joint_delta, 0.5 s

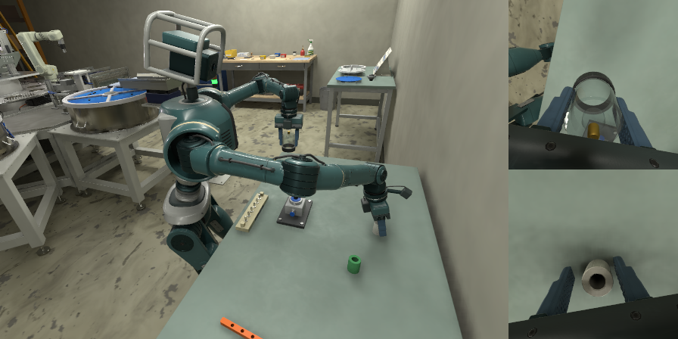R joints 91 35 -111 68 -93 61 -132, 620 -266 23, 25 -5 -97, -20 -98 0, 52. L joints 102 39 -90 117 101 -92 149, 380 122 177, 0 0 -100, 95 -32 0, 54. Torso joints 424. Base. Camera 194 -926 645, 3 87 -49, 100 -6 -5

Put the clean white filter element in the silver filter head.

R500499500499500501500448 L500500500500500500500490
